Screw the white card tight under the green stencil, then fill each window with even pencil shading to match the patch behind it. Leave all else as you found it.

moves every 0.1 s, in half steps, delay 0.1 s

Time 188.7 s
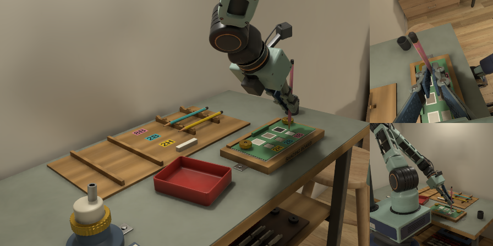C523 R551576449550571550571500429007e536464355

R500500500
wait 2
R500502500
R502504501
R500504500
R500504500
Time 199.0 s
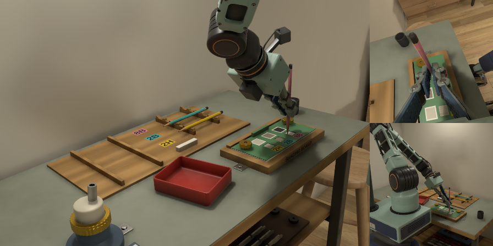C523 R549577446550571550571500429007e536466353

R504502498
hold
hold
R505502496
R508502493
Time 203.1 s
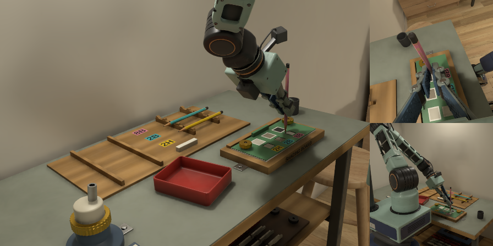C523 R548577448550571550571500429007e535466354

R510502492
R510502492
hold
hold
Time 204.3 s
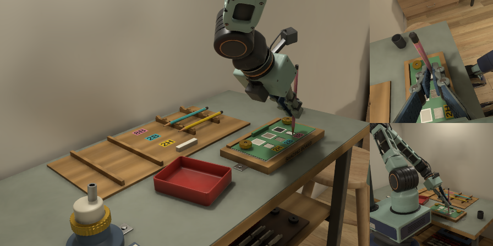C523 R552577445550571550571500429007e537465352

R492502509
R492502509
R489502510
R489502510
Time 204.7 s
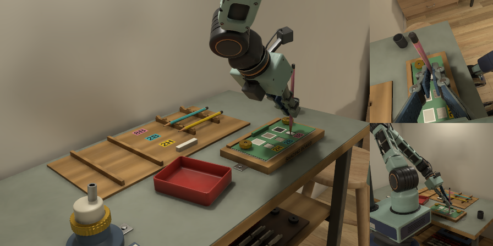C523 R551577446550571549570499429007e536465354

R489502510
R492502509
R492502509
R498502503
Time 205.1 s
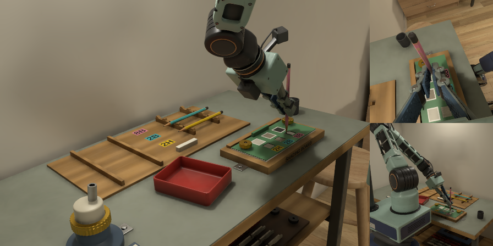C523 R549577448550571549570500429007e535466355

R504502498
R508502493
R510502492
R510502492
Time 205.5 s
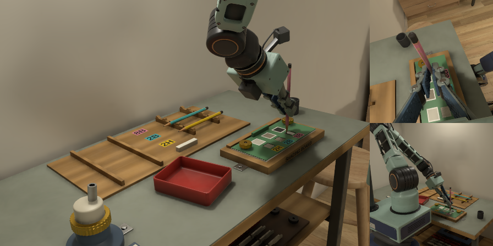C523 R549577448550571550571500429007e535466354

R510502492
R510502492
R510502492
R510502492
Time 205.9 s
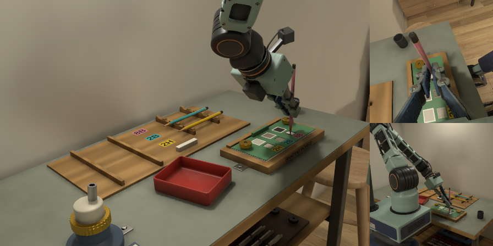C523 R551577446550571550571500429007e536465353

R510502492
R504502498
R497502505
R495502509
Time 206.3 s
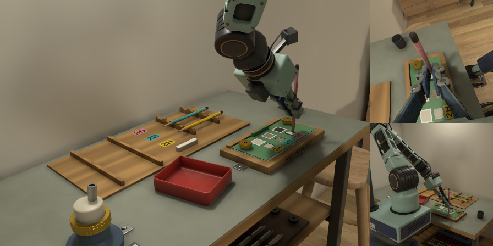C523 R552577445550571550571500429007e537465352

R491502511
R491502511
R490502508
R490502508
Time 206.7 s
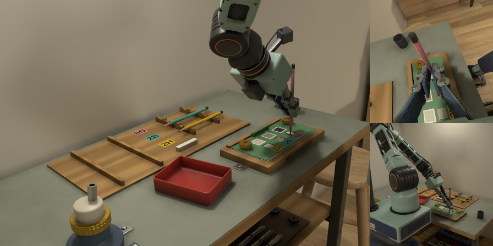C523 R551577447551571549570499429007e535465354

R489502510
R491502511
R492502509
R498502503
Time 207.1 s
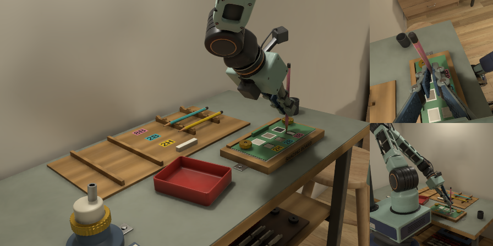C523 R549577448550571549570500429007e534466355

R504502498
R508502493
R510502492
hold
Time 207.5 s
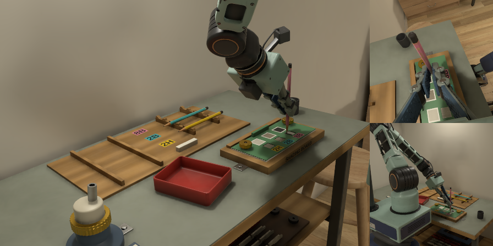C523 R550577448550571550571500429007e535466354

hold
hold
R505502496
R508502493
R510502492
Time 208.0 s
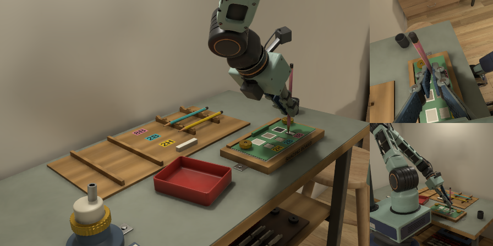C523 R550577447550571550571500429007e535466354

R510502492
R510502492
R510502492
R504502498
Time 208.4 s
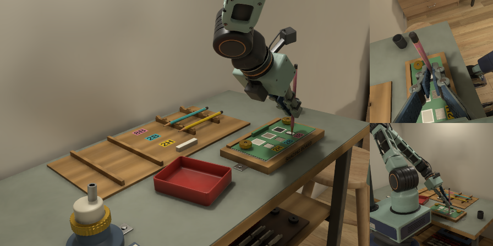C523 R552577445550571550571500429007e536465352

R497502505
R495502509
R491502511
R492502509
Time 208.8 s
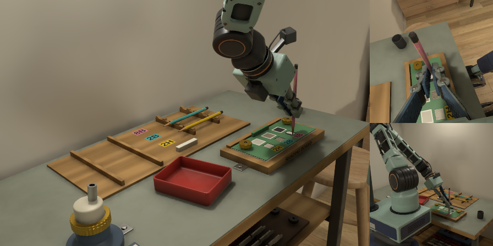C523 R552577446550571550570499429007e536465353

R492502509
R489502510
R489502510
R492502509
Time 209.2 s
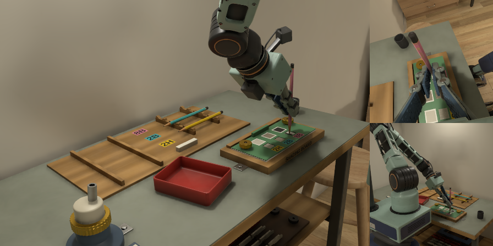C523 R550577448550571550570500429007e535466354

R493502508
R498502503
R504502498
R507502495
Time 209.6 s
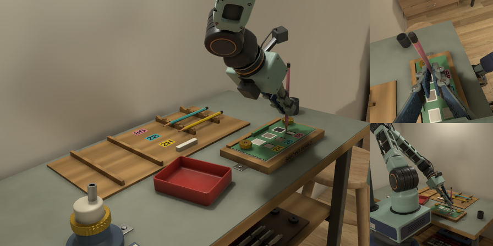C523 R549577449550571550570500429007e534466355

R510502492
R510502492
R510502492
R510502492
